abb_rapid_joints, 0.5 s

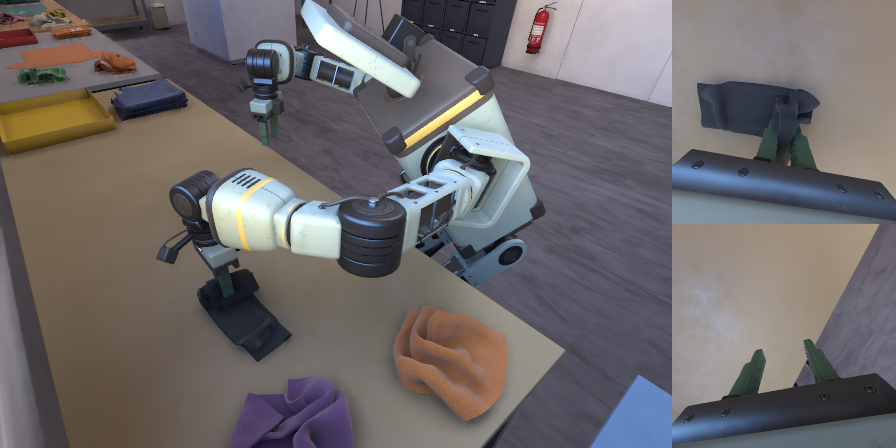R joints 134 45 -79 113 102 -103 -84, 469 -200 134, 1 0 -100, -45 -89 -1, 54. L joints 139 44 -105 84 -81 92 66, 587 312 56, -4 9 -100, 45 -89 -10, 16. Torso joints 282. Base. Camera 461 872 626, -14 -78 -61, -98 17 0
T_ROB_R: MoveAbsJ [134.2,45.4,-79.2,112.6,102.5,-103.1,-83.7], vmax, fine, tool0;
T_ROB_R: g_MoveTo 54.3;
T_ROB_L: MoveAbsJ [139.4,43.9,-104.9,84.1,-81.4,91.6,65.6], vmax, fine, tool0;
T_ROB_L: g_MoveTo 16.2;
Set_torso [282.2];
Set_base [0.0,0.0,0.0];

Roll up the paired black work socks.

T_ROB_L: MoveAbsJ [136.0,57.9,-98.2,92.0,-77.0,77.7,62.0], vmax, fine, tool0;
T_ROB_L: g_MoveTo 13.8;
Set_base [0.2,-0.1,0.0];
